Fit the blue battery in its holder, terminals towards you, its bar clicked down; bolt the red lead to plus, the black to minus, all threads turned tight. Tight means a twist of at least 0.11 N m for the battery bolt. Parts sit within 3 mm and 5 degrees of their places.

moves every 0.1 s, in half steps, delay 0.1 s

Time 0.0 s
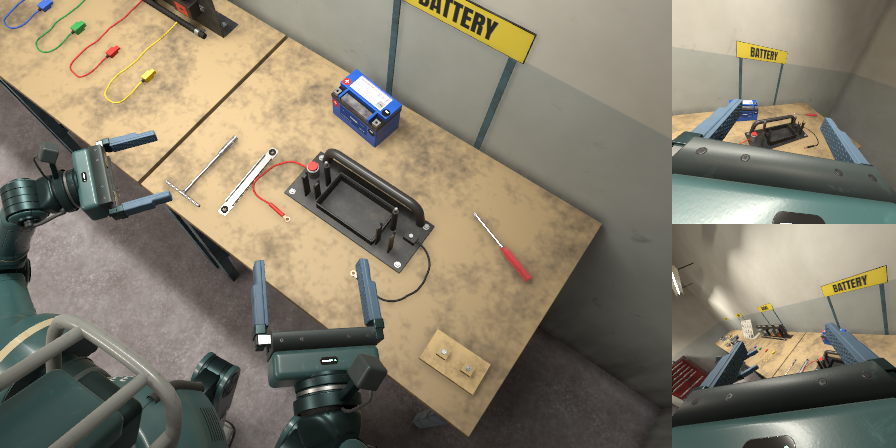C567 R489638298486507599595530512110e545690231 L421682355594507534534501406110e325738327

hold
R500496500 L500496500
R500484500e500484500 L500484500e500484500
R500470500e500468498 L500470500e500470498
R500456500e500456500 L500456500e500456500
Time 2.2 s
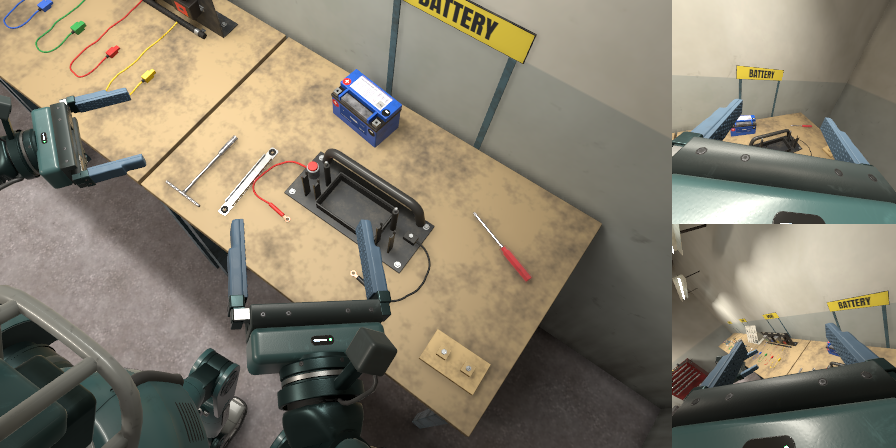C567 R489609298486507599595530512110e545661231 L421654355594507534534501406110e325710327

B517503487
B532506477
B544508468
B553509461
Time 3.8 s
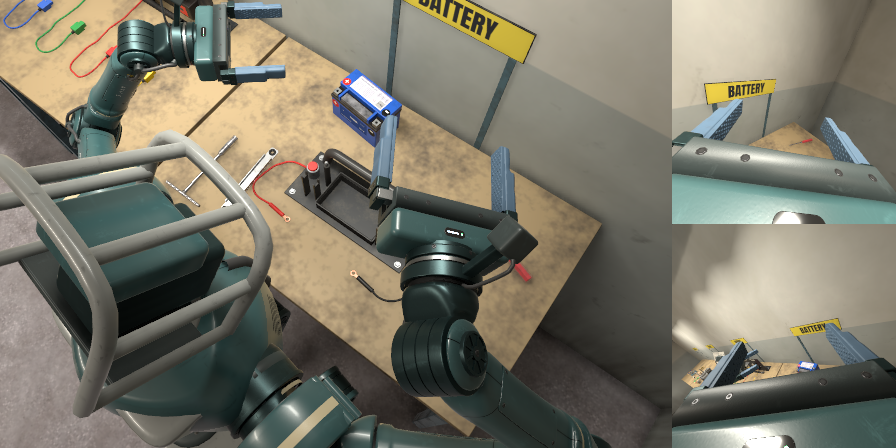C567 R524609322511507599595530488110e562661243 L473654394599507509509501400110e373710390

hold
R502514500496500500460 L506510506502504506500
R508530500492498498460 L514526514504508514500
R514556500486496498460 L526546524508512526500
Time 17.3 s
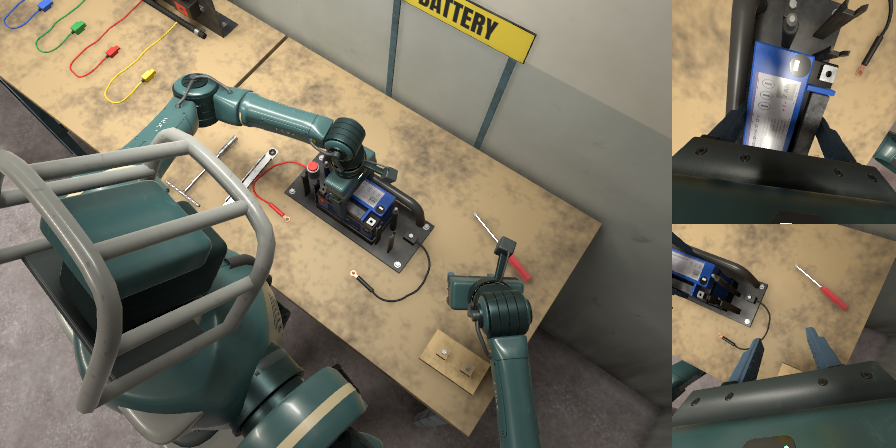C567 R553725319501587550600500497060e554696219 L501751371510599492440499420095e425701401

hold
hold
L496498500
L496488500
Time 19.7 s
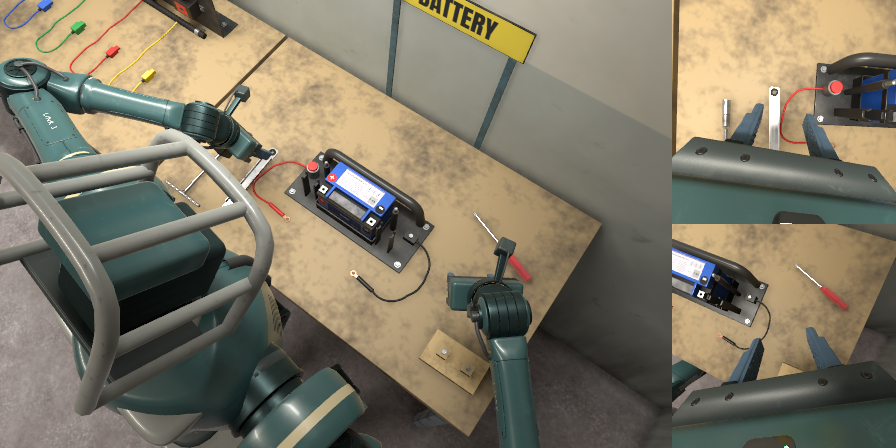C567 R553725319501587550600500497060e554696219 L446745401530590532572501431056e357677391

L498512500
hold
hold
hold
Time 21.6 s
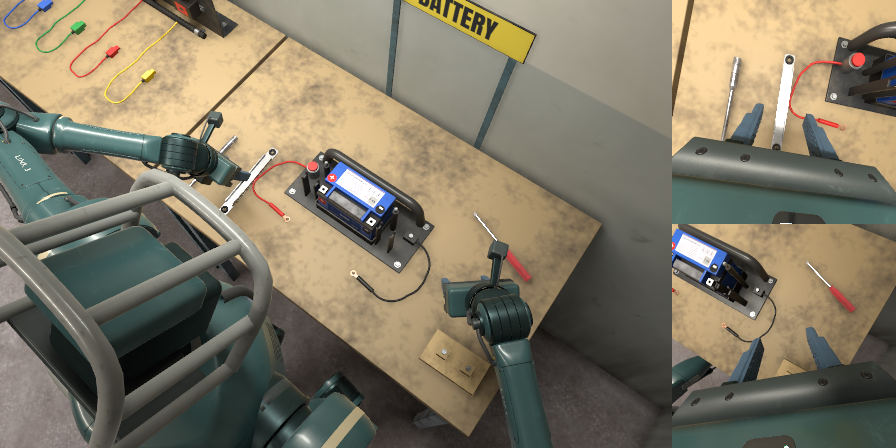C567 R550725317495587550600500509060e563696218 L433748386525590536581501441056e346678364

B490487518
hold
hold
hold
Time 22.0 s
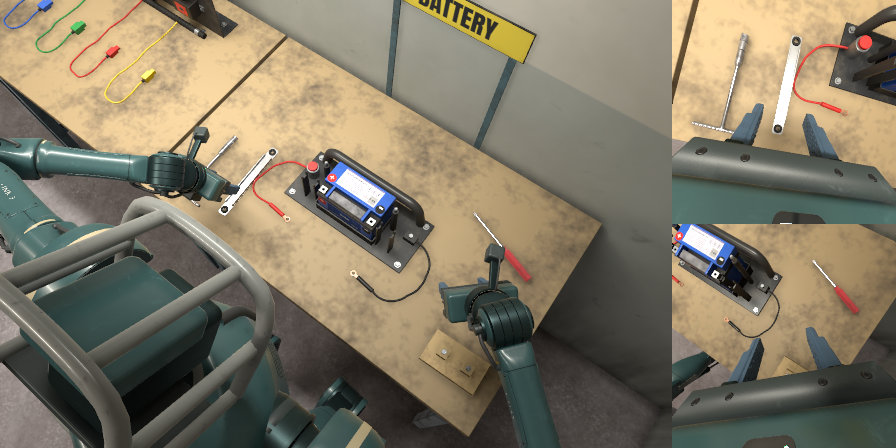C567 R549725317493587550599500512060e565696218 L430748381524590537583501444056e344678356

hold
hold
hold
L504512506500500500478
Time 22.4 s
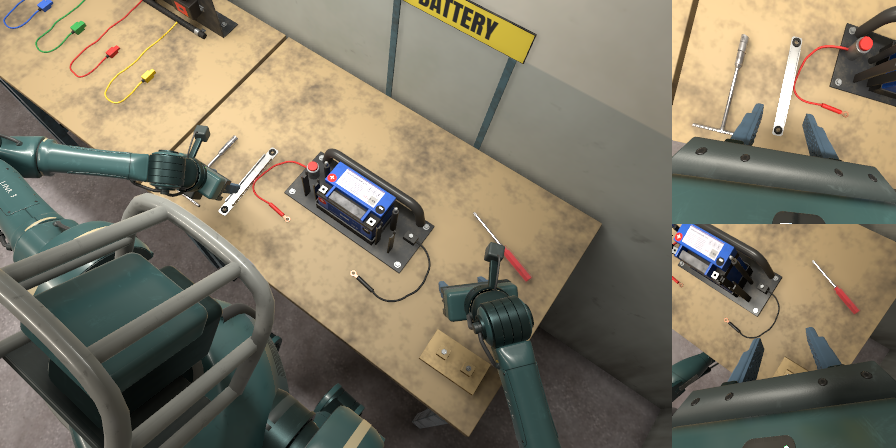C567 R549725317493587550599500512060e565696218 L430748382524590537583501444056e344678357

L510524512
L518542522
L524556530
L524560528
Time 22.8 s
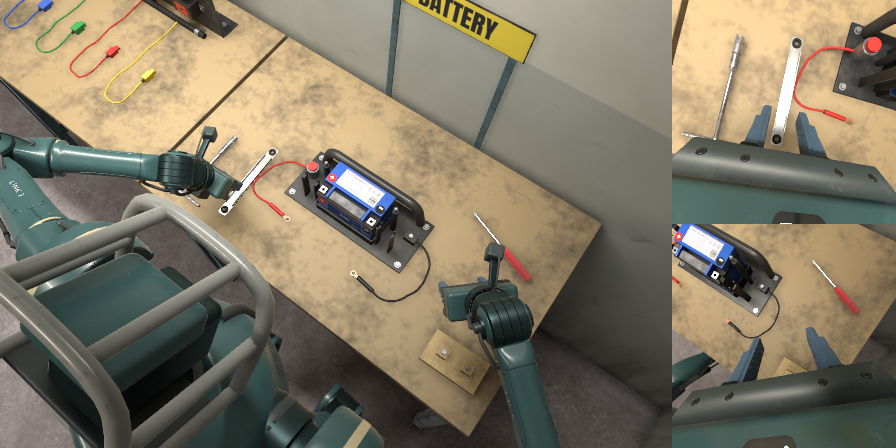C567 R549725317493587550599500512060e565696218 L433756386524590536583501444034e348685360

L518554522
L510542514
L504528508
L500516502
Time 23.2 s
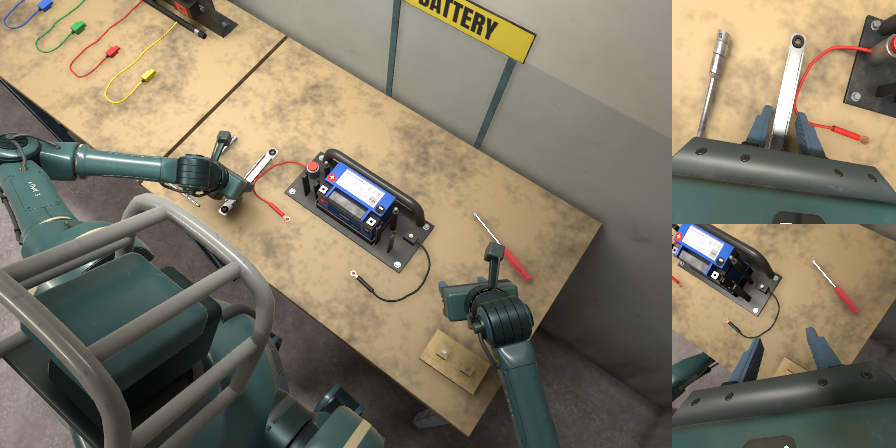C567 R549725317493587550599500512060e565696218 L436765390524590537583501444034e352691362

L500508500
hold
hold
L500500500500500500466
hold
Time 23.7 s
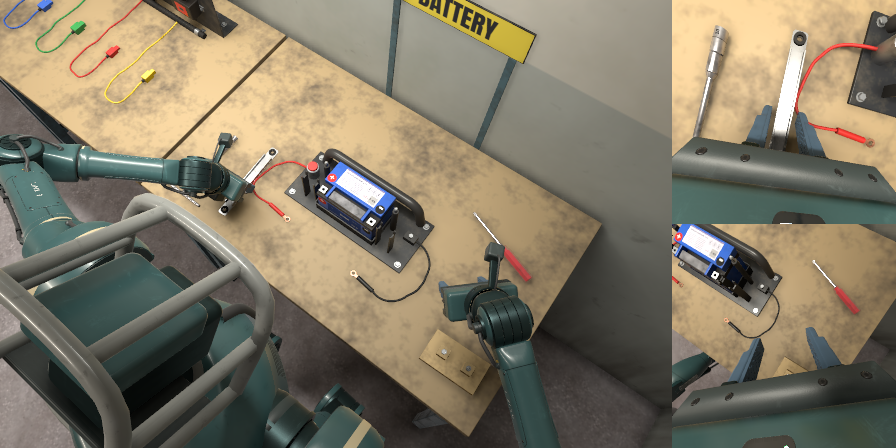C567 R549725317493587550599500512060e565696218 L436767390524590537583500444034e352691362

hold
hold
hold
hold
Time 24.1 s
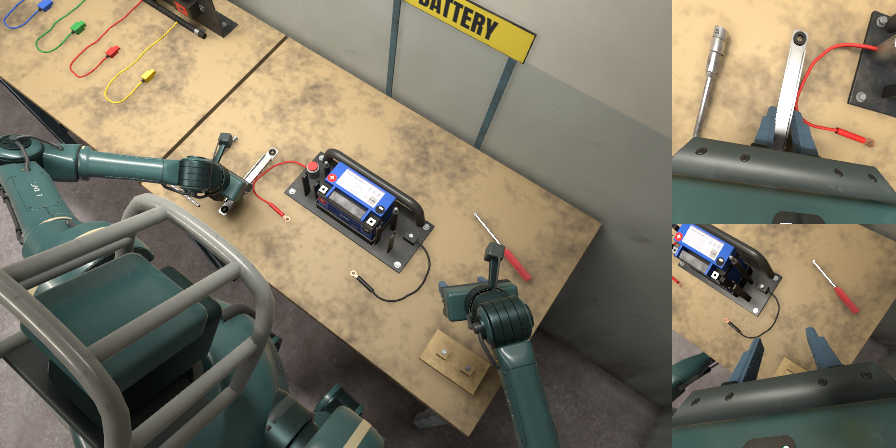C567 R549725317493587550599500512060e565696218 L436767390524590537583500444021e352691362

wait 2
L500496500
L500494500
L502488500
L502482500500502498500
L502468500500508498500
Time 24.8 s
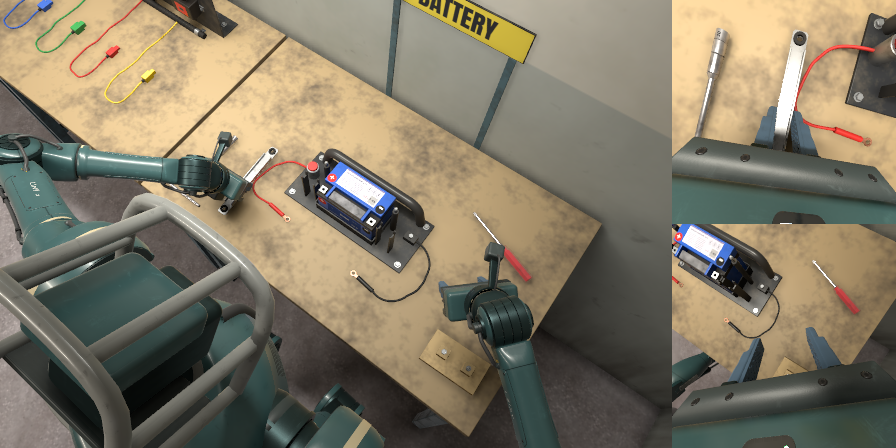C567 R549725317493587550599500512060e565696218 L436764389525590536582500443021e352690362

L502450500500516500500
L504424498500530500500
L508406496500544500500
L516398494500554500500
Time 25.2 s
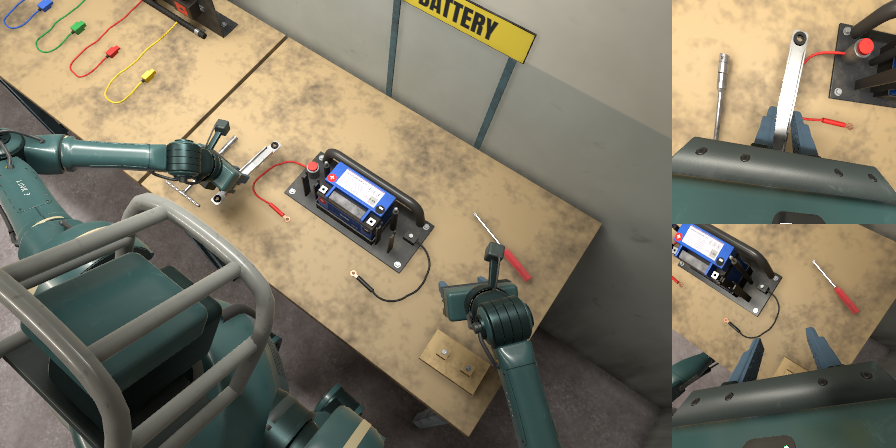C567 R549725317493587550599500512060e565696218 L437749389532590530568500427021e347682360

L528404492500558500500
L550428486500558500500
L576452478500560500500
L598478472500560500500e574544554
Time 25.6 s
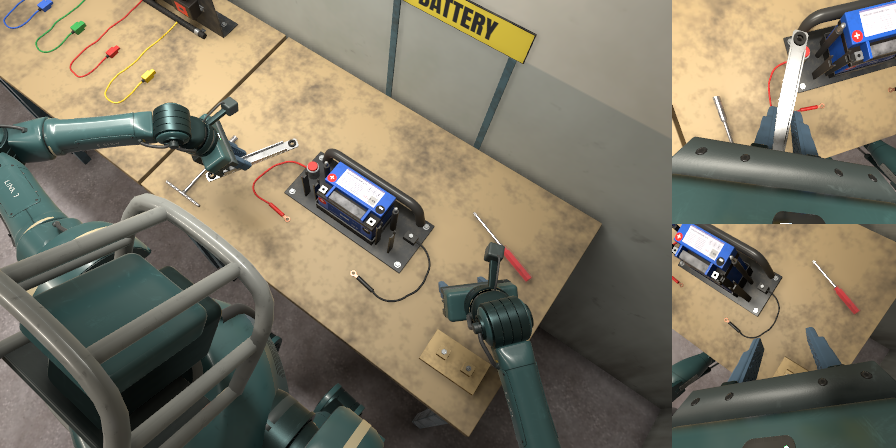C567 R549725317493587550599500512060e565696218 L447733386541590514531500405021e351682363

L612492470500560500500
L620500468500562498500
L620502466500562498500
L618502466500560500500
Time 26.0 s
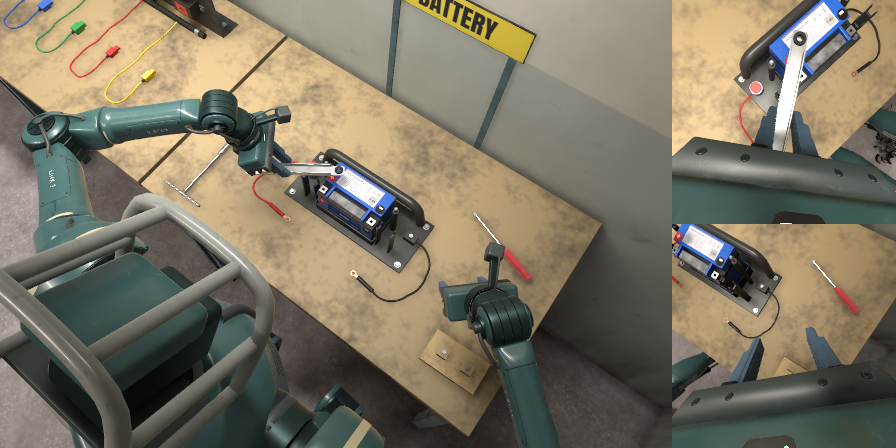C567 R549725317494587550599500512060e565696218 L472733379543590494486500401021e374693375

L614502468500560500500
L598506472500554498500
L578510476502546498500
L548512486502532498500
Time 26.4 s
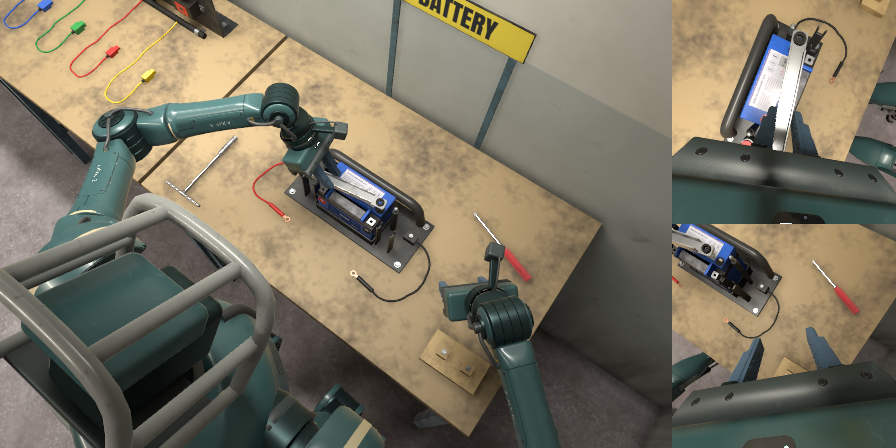C567 R549725317493587550599500512060e565696218 L493734373537590477448500415021e399697379

L524512492500520498500
L508506498
L502502500500502500500
hold
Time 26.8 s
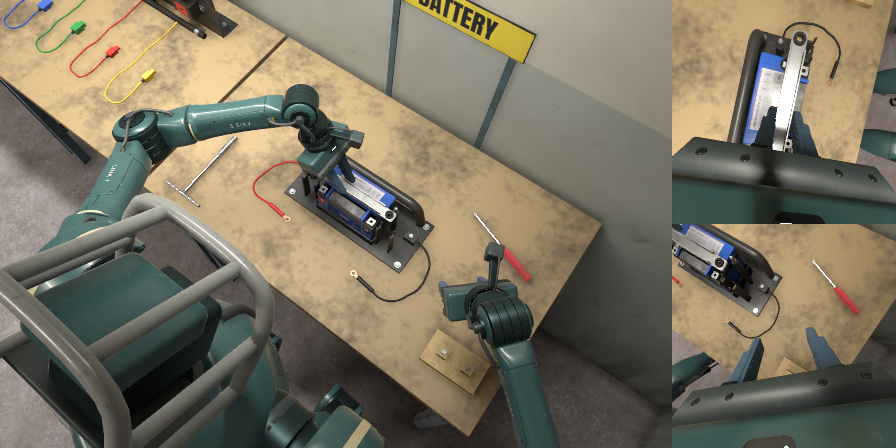C567 R549725317493587550599500512060e565696218 L497736372535590474440501420021e403698378

hold
L504498506
L508498514
L514500522
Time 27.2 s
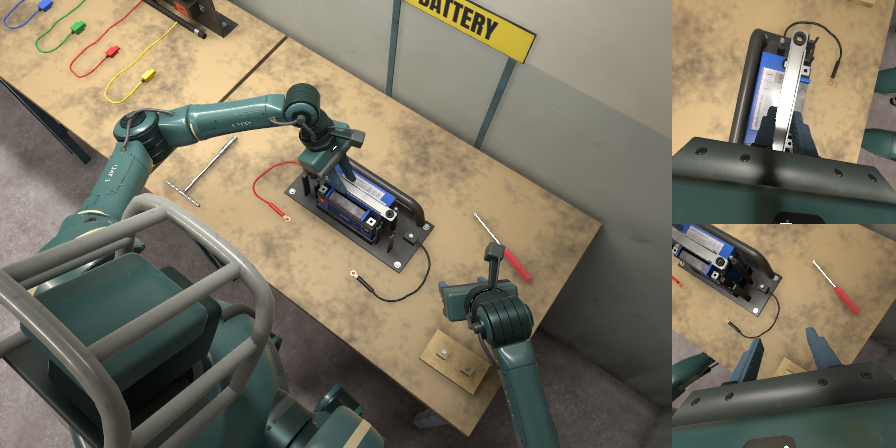C567 R549725317493587550599500512060e565696218 L497736373535590474440500420021e404698378

L516502526
L512504518
L506508510
L504512504
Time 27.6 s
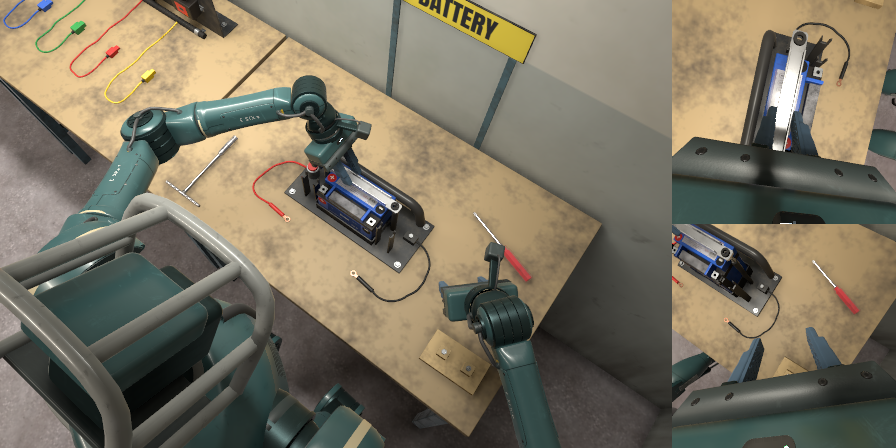C567 R549725317493587550599500512060e565696218 L500737377535590474440500420021e407697378

L502514502
L500516500500502500500
L498516500
L496518500
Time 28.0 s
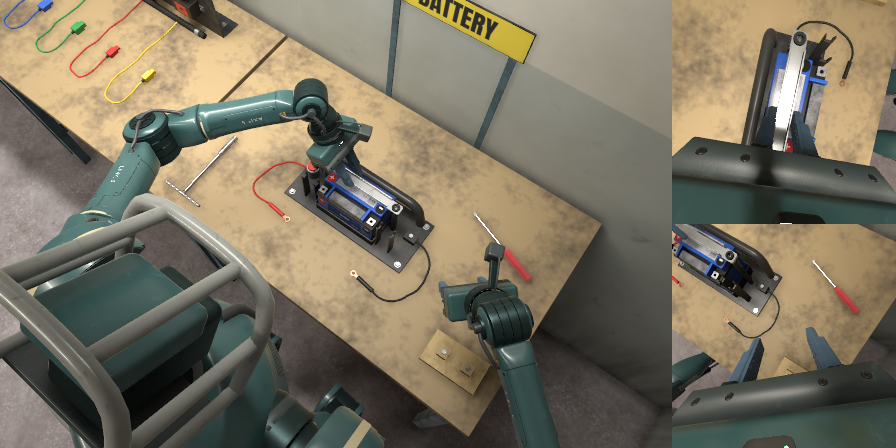C567 R549725317493587550599500512060e565696218 L501740377535590474439501421021e408699378

L498512502
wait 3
L496506502
L496508502
L496514502
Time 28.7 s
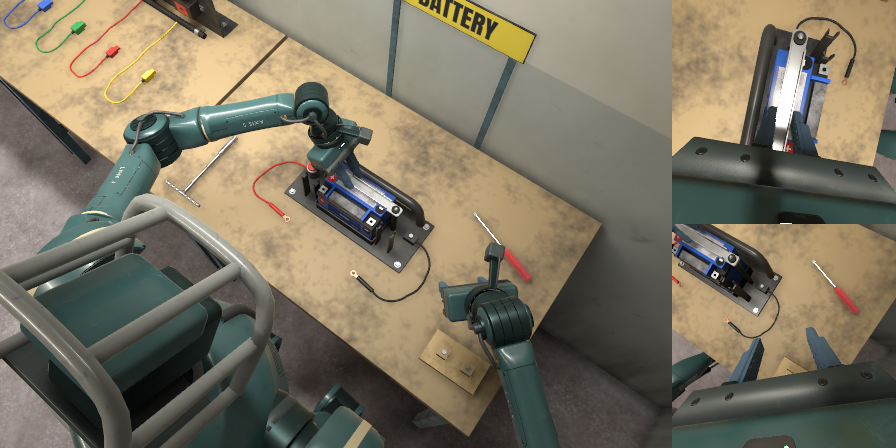C567 R549725317493587550599500512060e565696218 L501741377535590474439501421021e408699378

L496518502
L496520502
L496524502
hold
hold
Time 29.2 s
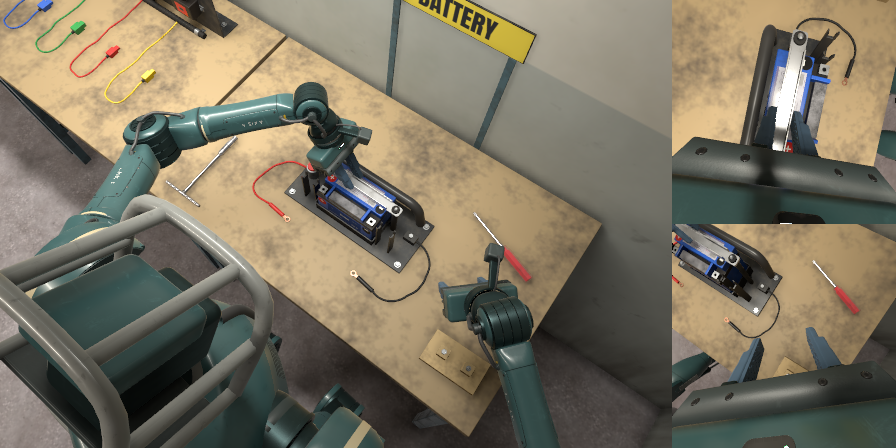C567 R549725317493586550599500512060e565696218 L501741377536589474439501421021e407699378

L496526502
L496528502
L496530502
L496532502
hold
L496532502
hold
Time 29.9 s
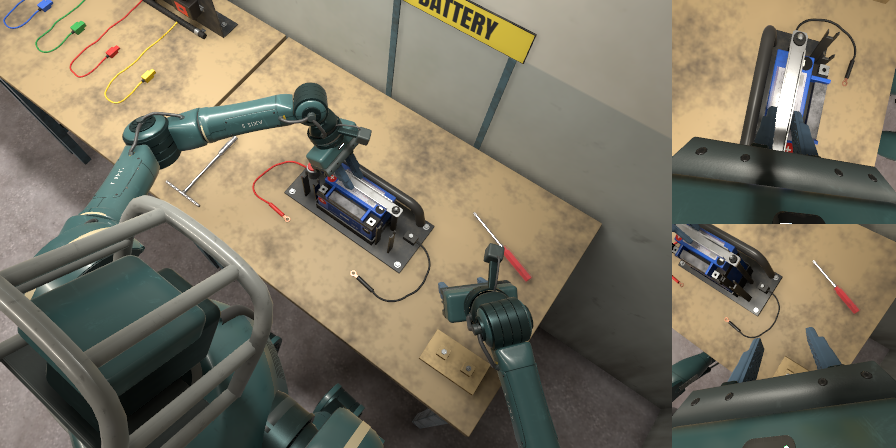C567 R549725317494586550599500512060e565696218 L501741377537589474439501421021e407700377

hold
L496528502
L496522502
L496514502
L496504502
L496500502
L496496502
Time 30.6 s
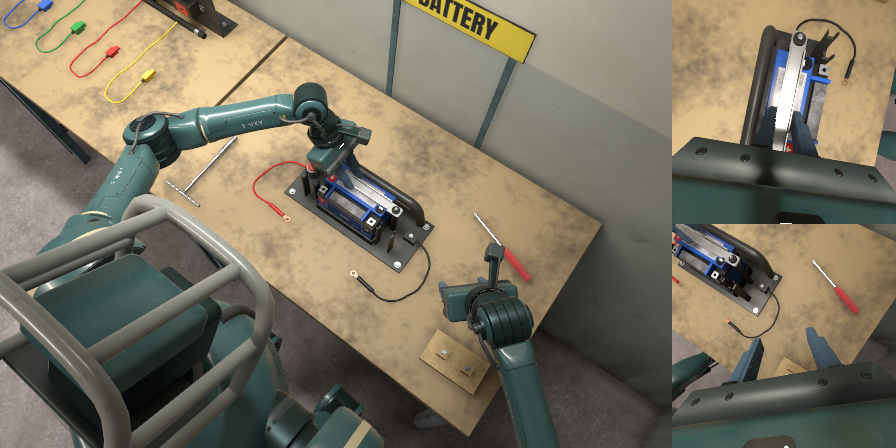C567 R549725317493587550599500512060e565696218 L501741377536589474439501421021e407700378

L496494502
hold
hold
L498498500500500500500
hold
hold
hold
L500498500
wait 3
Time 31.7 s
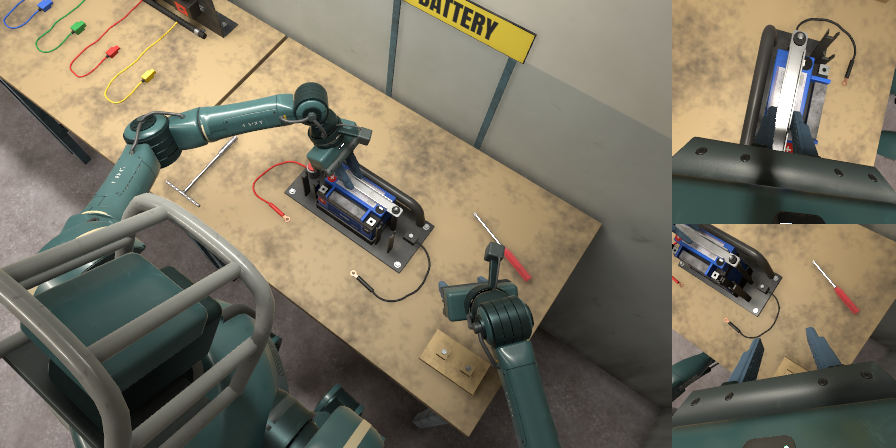C567 R549725317493587550599500512060e565696218 L501741377536589474439501421021e407700378

R502508488500502500460 L500500500500500500512
R506518474498504500500
R510534454498510500500 L498494502
R514548434498514500500 L496490502500500502500
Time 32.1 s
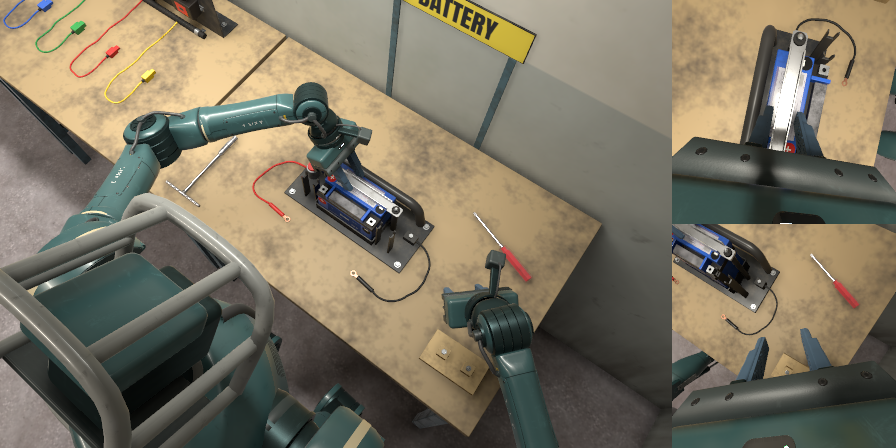C567 R550729312495587549600501509037e564694211 L501741377536589474439501421033e407699378

R518560416496516500500 L496482500
R520566406496516500500 L498476500
R520568412496516500500 L490470500
R516564424496514500500 L476468498498500498500
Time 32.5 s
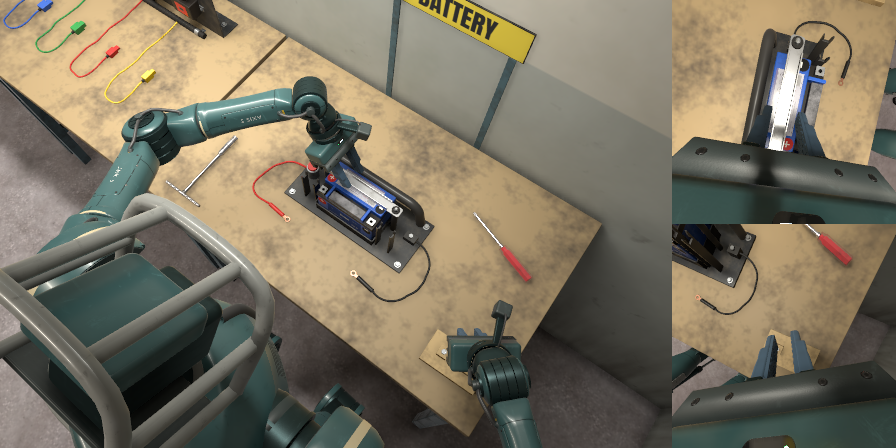C567 R555743293502588547600500497020e559676194 L499736377535590474439501421033e407697378

R510556446496510500500 L450474496494502492500
R506548466498506500500 L420482492490504490500
R504532486500504500500 L396492490488506488500
R502520496 L386504490486506486500
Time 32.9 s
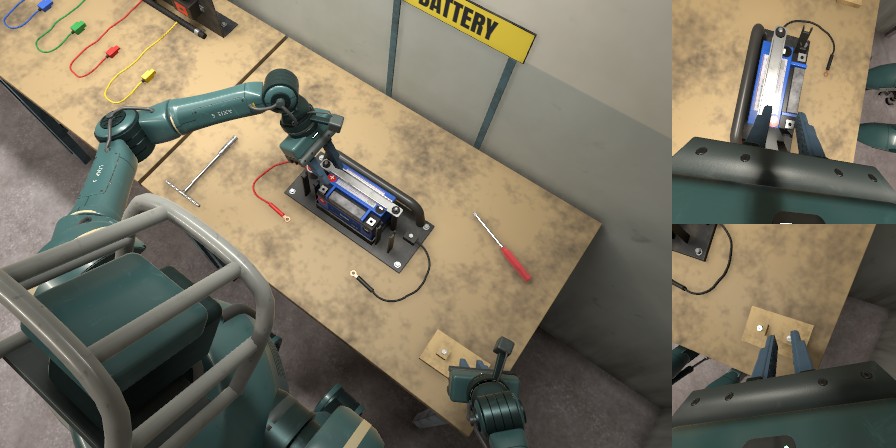C567 R556753285504589546600500491020e557671192 L484732376541585468438500422033e389697378

L388524490486506484500
L402544490486506484500
L420570492486506486500
L438588496488506488500
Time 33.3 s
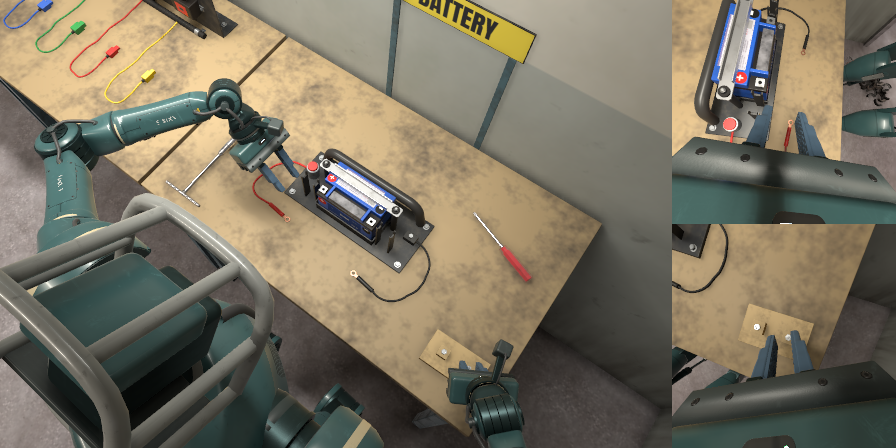C567 R556754284504589546600500491020e557672192 L463741374549576458434500425033e366697369

L456588498490504490500
L470576498492504492500
L484550498
L492528498
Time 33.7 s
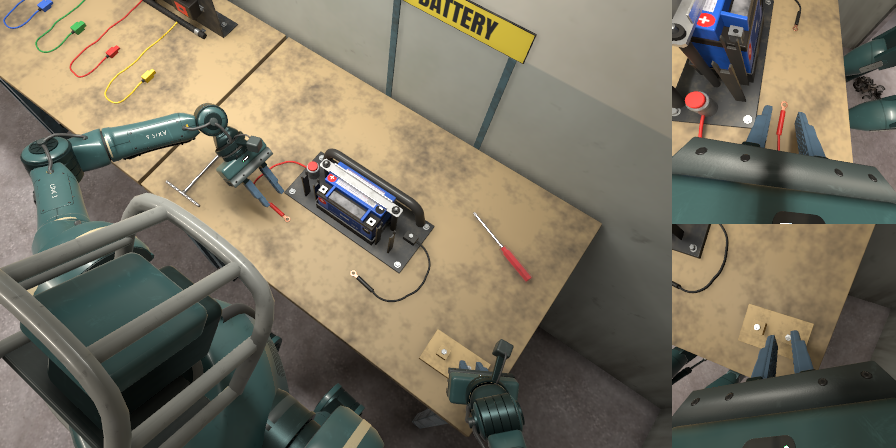C567 R556754285504589545600500491020e557672192 L456756374552571452432500426033e362701366

L498512500500500500500
hold
hold
hold
R502508502500500500497 L502508498500500500491
